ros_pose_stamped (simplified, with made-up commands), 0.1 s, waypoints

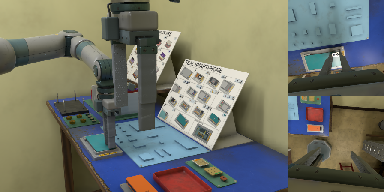R 389 -349 1118, 0 0 -100, 0 -100 0, 128. L 475 183 839, 0 0 -100, 7 -100 0, 30. Base. Camera 219 -871 1285, 33 91 -25, 94 -35 -2
right_pose: {position: {x: 0.3889, y: -0.3494, z: 1.1183}, orientation: {x: -1.000, y: 0.000, z: 0.001, w: 0.001}}
right_gripper: {position: 0.1280}
left_pose: {position: {x: 0.4754, y: 0.1829, z: 0.8387}, orientation: {x: 0.999, y: 0.037, z: 0.001, w: 0.001}}
left_gripper: {position: 0.0296}
base: {forward: 0.0000, left: 0.0000, turn_left: 0.000}

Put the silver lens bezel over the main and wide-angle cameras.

right_pose: {position: {x: 0.3891, y: -0.3499, z: 1.1181}, orientation: {x: -1.000, y: 0.000, z: 0.000, w: 0.001}}
left_pose: {position: {x: 0.4749, y: 0.1824, z: 0.8360}, orientation: {x: 0.999, y: 0.037, z: -0.006, w: 0.000}}
left_gripper: {position: 0.0280}
base: {forward: 0.0000, left: 0.0001, turn_left: 0.000}
